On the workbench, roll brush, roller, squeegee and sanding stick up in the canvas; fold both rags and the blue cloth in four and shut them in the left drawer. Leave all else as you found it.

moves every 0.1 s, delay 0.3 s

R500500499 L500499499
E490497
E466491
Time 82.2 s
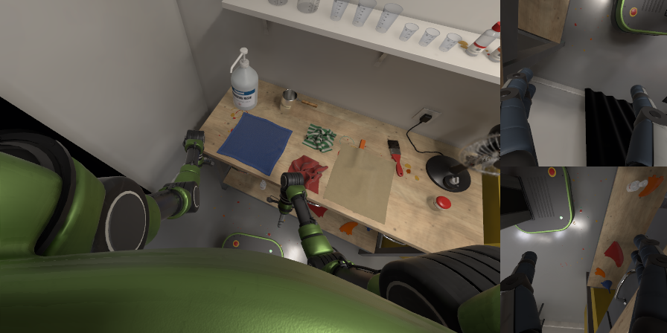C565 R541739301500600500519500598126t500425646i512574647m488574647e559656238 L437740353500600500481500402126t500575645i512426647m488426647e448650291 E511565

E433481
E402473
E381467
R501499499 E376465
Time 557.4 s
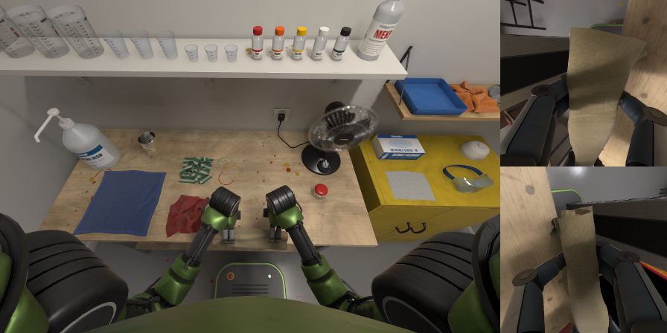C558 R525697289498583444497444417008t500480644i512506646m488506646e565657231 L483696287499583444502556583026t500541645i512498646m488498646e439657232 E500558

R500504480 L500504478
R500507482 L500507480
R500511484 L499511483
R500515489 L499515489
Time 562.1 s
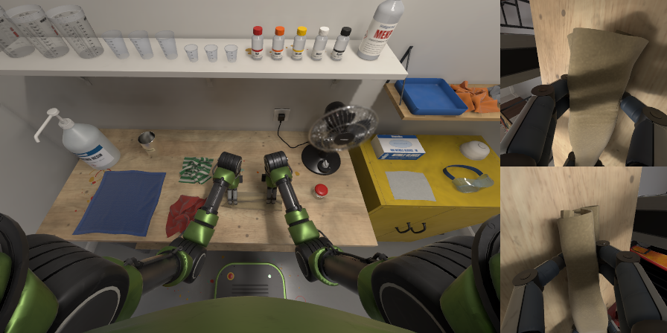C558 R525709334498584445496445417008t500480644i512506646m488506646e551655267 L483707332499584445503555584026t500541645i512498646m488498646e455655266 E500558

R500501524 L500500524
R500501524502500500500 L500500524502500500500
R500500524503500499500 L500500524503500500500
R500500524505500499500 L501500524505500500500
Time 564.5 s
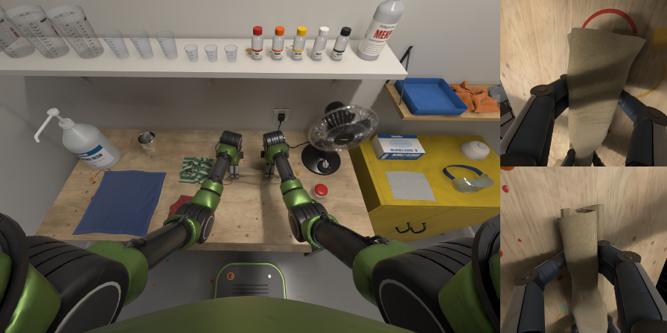C558 R526710368498591459496459409009t500480644i512507646m488507646e546646290 L484708366500591459503541591027t500541645i512497645m488496645e460646290 E500558

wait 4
R500503498501500500500t500504499i500497499m500495499 L499503497501500501500t500491499i500502499m500503499
R500502498t500489502i500515503m500515503 Lt500500501i500482504m500483504
R500502498502500500500t500471502i500533503m500532503 L499502497502500501500t500511500i500460503m500460503
R500501497502500500500t500465500i500546500m500546499 L500501498t500516500i500456501m500455501
R500498498503500500500i500536498m500538497 L500498498503500500500t500515499i500467498m500463497
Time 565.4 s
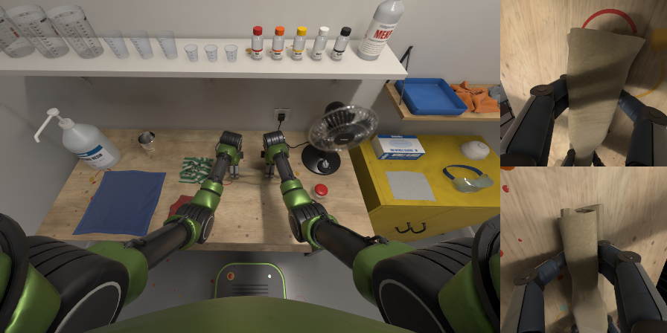C558 R526710368498591459496459409009t500480645i512507646m488507646e546646290 L484708366500591459503541591027t500541645i512497645m488496645e460646289 E500558

Rm500522497 L500497498t500508499i500479497m500480497
R500498498502500500500t500494499m500508498 L500497498503500500500t500503500
R500498499502500500500t500498500m500502500
L500499499502500500500m500499500
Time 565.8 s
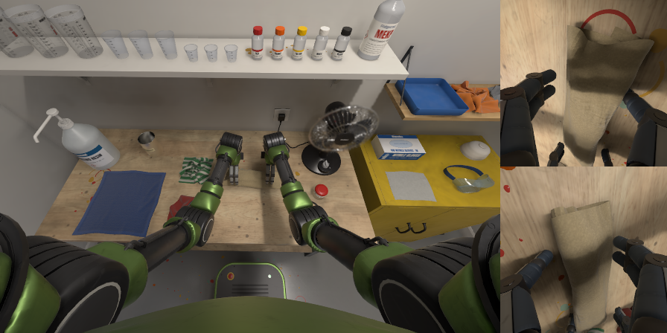C558 R526710367498592462496462408088t500446646i512551648m488551647e547647287 L484709365499592462502538592088t500556645i512452648m488449647e460647287 E500558

R500499500502500500500 L500500499502500500500t500499500
R500499499502500499500t500501500
R500499499502500499500 L500499499502500500500
R500499499502500500500 L500498499502500500500
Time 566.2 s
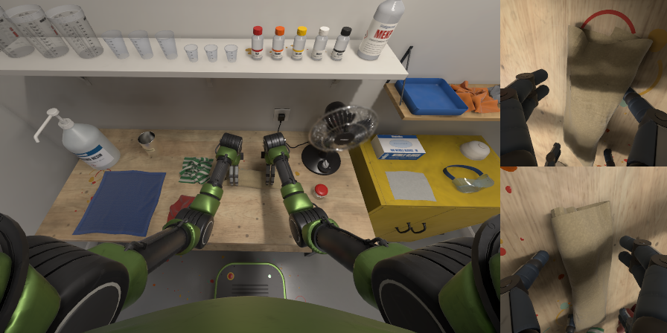C558 R526709367498593464496464407095t500443645i512555647m488556647e547647287 L484708365499593464503536593096t500557646i512445647m488445646e459648286 E500558

R500499499502500500500 L500499499502500500500
R500499499502500500500 L500499500502500500500
R500499499502500500500 L500500500502500500500
R500499500502500500500 L500499500502500500500
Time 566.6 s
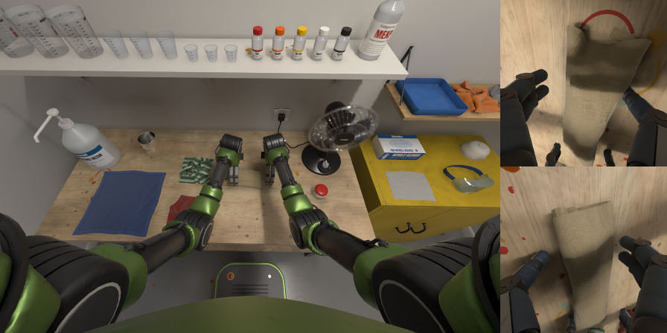C558 R526709367499594466496466406095t500443645i512555647m488556647e547648286 L484708365499594466503534594095t500556646i512445646m488444646e459648284 E500558

R500499500502500500500 L500499499502500500500
R500499499502500500500 L500499499502500500500
R500499499502500500500 L499500499502500500500
R500499499502500500500 L499500499502500500500
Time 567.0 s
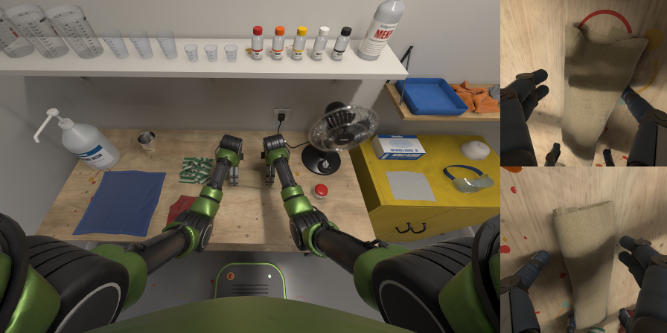C558 R526709367499595468496468405095t500444645i512555647m488556647e547649284 L484708366499595468503532595095t500556646i512445646m488444646e459649283 E500558

R500499500502500500500 L500499499502500500500
R500499499502500500500 L500499500502500500500
R500499499502500500500 L500499500502500500500
hold
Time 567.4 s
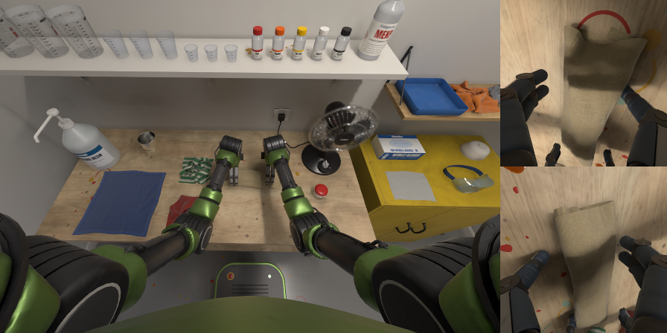C558 R526709368499596470496470405095t500444645i512555647m488556647e547649283 L483708366499596470503530595095t500556646i512445646m488444646e459649282 E500558

hold
hold
R500494501 L500498504
R500489503 L500495510
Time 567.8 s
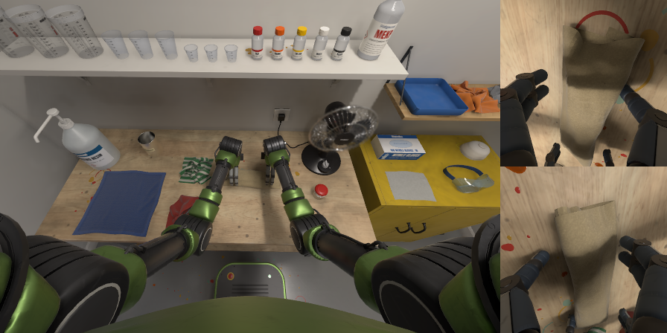C558 R526709368499596472496472404095t500444645i512555647m488556647e548650282 L484708366499596472503528596095t500556646i512445646m488444646e458650281 E500558

R500481505 L500487513
R500475504 L500479512
R500471502502500500500 L499472508502500500500
R500470499503501500500 L498468503503499500500
R502470495505502499500 L496468498505498500500
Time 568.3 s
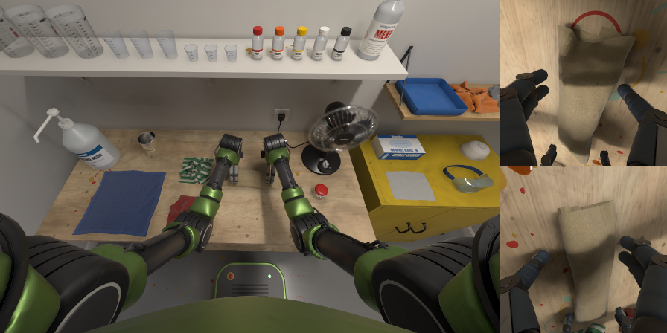C558 R526706369499596472496472404095t500444645i512555647m488556647e547649283 L484707369499596472503528596095t500556646i512445646m488444646e459648284 E500558

R503470492506502499500 L493469494506498500500
R505471490506502499500 L490470492506498500500
R506473488506502500500 L487471491506497500500
R506474486506503500500 L486472489506497500500
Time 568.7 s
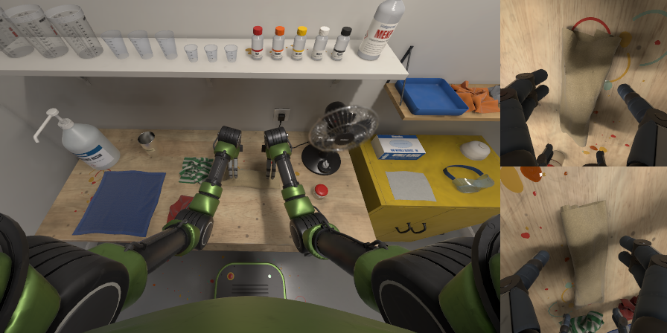C558 R526697369499597475495475403095t500444645i512556647m488556647e547649282 L483698371499597475502526597095t500556646i512445646m488444646e459648284 E500558

R507474485507503499500 L486473488507497500500
R507474483506503499500 L486474485507497500500
R507475481506503499500 L486475483506496500500
R507477480505504499500 L486476481505496501500
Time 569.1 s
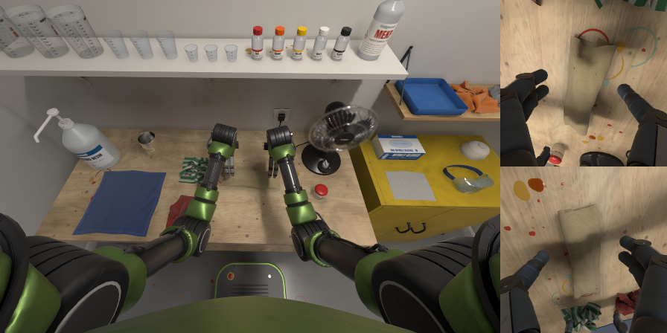C558 R528686366498599484492483402095t500444645i512556647m488556647e549652277 L479686369500599483498517599095t500556646i512445646m488444646e457651280 E500558

R508479479505504499500 L486478479505496501500
R508480478505503499500 L487480477505496501500
R508482477505503499500 L487482476505496500500
R507484477504503499500 L489484477504496500500
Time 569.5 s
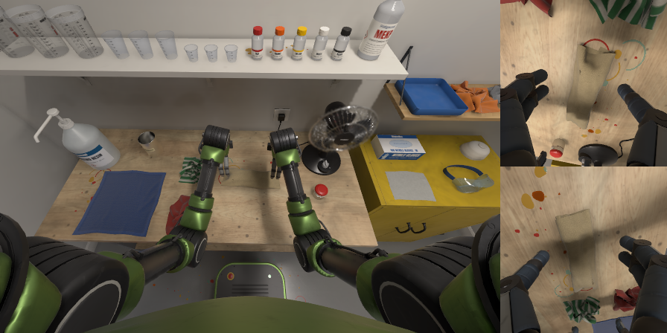C558 R530678360499600491488491401095t500444645i512556647m488556647e550654271 L474678364501600491494509599095t500556646i512445646m488444646e455653273 E500558

R506487480503502499500 L490487479503497500500
R505490484502502500500 L492490484502498501500
R504493488502501500500 L494494488502499501500
L497496493
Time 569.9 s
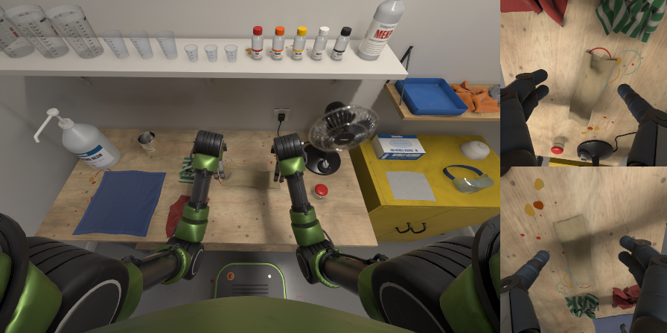C558 R533671353500600498484498401095t500444645i512556647m488556647e552656264 L469671356501600498489503599095t500556646i512445646m488444646e452656266 E500558

hold
L500499498
hold
hold
